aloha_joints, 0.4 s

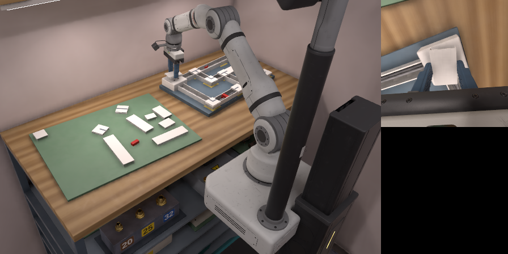R joints 12 51 66 1 63 90, 725 -138 967, 0 1 -100, 98 -20 -1, 42. Torso joints 533. Base. Camera -368 762 1744, 58 -54 -61, -66 -75 4
[0.208, 0.889, 1.157, 0.009, 1.102, 1.565, 0.38, 0.533, 0.000, 0.000, 0.000]

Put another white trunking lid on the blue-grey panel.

[0.314, 0.963, 1.026, -0.002, 1.156, 1.215, 0.29, 0.533, 0.000, 0.000, 0.000]
